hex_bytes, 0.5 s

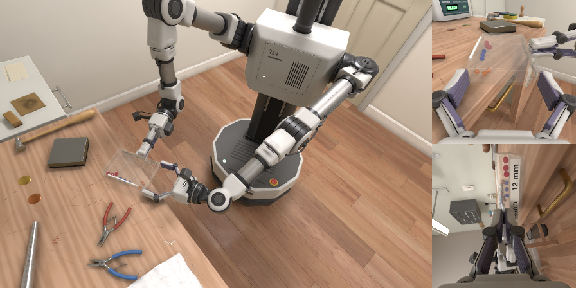R -166 665 482, -33 14 -94, 5 99 13, 4. L -128 682 402, -93 7 36, 36 0 93, 96. Camera 694, 8 78 62, 100 -10 0

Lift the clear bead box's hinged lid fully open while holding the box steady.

7FE7FB82F7FE7467E6FFF8007FB805801800800000
